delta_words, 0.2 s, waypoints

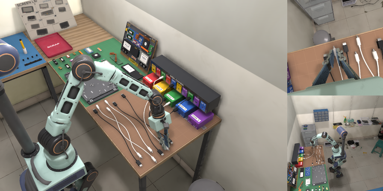R 100 1059 743, 21 94 -27, -80 0 -60, 11. Base. Camera 1082, -1 69 72, 100 1 0

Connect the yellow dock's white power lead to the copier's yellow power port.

R right 1 up 16 away 4 ccw 1 close 11
